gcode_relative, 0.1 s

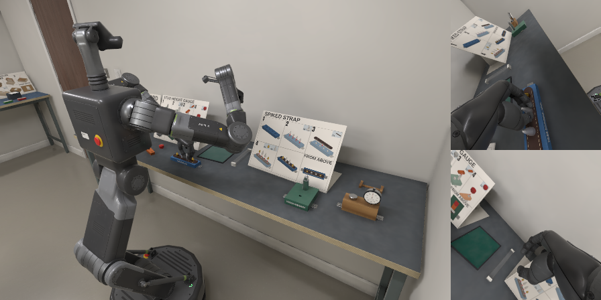R 478 -253 302, 0 1 -100, 97 25 0, 24, tips 15 27 124, 24 66 125, 7 66 125, -10 40 66, -21 39 59. L 354 -18 41, 0 1 -100, -25 97 1, 6, tips 15 -36 124, 24 -56 125, 6 -58 125, -10 -42 56, -22 -42 51. Base. Camera -498 -951 699, 70 55 -45, 58 -81 -7

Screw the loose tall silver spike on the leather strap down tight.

T2 G91 G1 X0.0 Y0.0 Z0.0 A0.0 B0.0 C0.0 S0.0
T2 M100 (thumb) -0.2 6.1 2.5
T2 M100 (index) 1.1 -2.6 1.5
T2 M100 (middle) 0.1 -3.6 1.8
